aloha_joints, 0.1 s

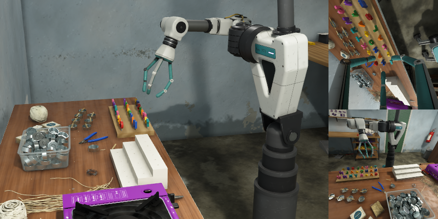R joints 99 123 -86 131 -86 68 71, 347 -437 156, 43 9 -90, -42 90 -12, 56, tips 0 -34 200, 30 17 199, -30 17 199. Torso joints 253. Base. Camera 894 1190 647, -33 -89 -31, -94 35 0
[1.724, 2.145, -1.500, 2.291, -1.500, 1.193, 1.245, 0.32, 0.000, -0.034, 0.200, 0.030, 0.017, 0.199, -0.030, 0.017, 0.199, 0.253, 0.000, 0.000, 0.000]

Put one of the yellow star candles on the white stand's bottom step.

[1.734, 2.102, -1.519, 2.243, -1.445, 1.217, 1.092, 0.20, 0.000, -0.022, 0.200, 0.020, 0.011, 0.199, -0.020, 0.011, 0.199, 0.253, 0.000, 0.000, 0.000]
